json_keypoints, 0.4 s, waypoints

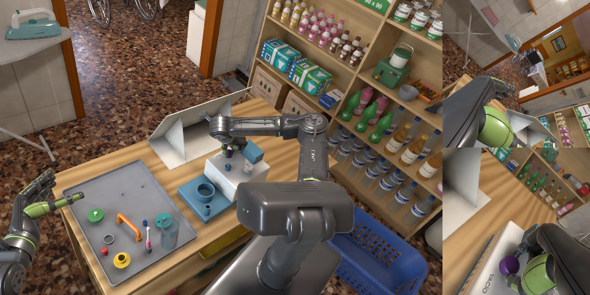R 440 -447 147, 0 0 -100, -13 -99 0, 13, tips 13 27 124, 16 66 126, 6 45 63, -10 43 56, -22 42 51. L 483 162 432, 7 -100 0, -97 -7 25, 96, tips 15 12 123, 21 -106 124, 4 -106 125, -13 -107 122, -28 -104 102. Base. Camera -7 330 1060, 38 -60 -71, -75 -65 15
{"right": {"points": [439.2, -446.9, 267.2, 441.6, -431.0, 147.2, 437.4, -464.0, 147.3], "thumb": [12.7, 27.3, 123.8], "index": [15.7, 66.3, 125.5], "middle": [6.3, 44.8, 63.1], "ring": [-10.3, 42.9, 55.8], "little": [-21.9, 41.6, 50.9]}, "left": {"points": [474.0, 281.5, 432.5, 426.8, 157.6, 446.8, 538.8, 166.0, 417.8], "thumb": [15.1, 12.0, 123.1], "index": [21.1, -105.6, 124.2], "middle": [4.0, -106.2, 125.3], "ring": [-12.6, -106.9, 121.5], "little": [-28.1, -104.4, 102.2]}, "base": [0.0, 0.0, 0.000]}

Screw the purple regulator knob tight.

{"right": {"points": [440.5, -445.9, 267.2, 446.5, -438.7, 147.2, 435.6, -455.4, 147.3], "thumb": [24.2, 58.7, 111.4], "index": [20.9, 33.3, 111.0], "ring": [-10.6, 42.4, 56.3], "little": [-21.4, 41.4, 51.5]}, "left": {"points": [474.4, 281.3, 432.5, 427.2, 157.5, 446.7, 539.3, 165.8, 417.9]}, "base": [0.2, -0.1, 0.000]}
